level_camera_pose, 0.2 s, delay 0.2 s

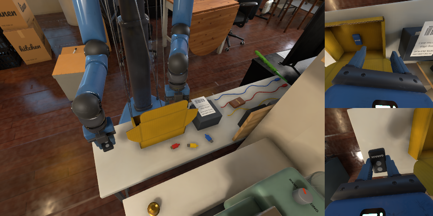R -209 583 297, 1 100 0, 91 -1 42, 39. L 72 567 456, 4 99 -17, 99 -2 11, 70. Base. Camera 683, 1 77 63, 100 -2 0
R448646324501600500591499542039 L518642364504599483599498511070 B500500500

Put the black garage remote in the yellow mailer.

R464646341500600500592500540036 L546641376501599488597496475070
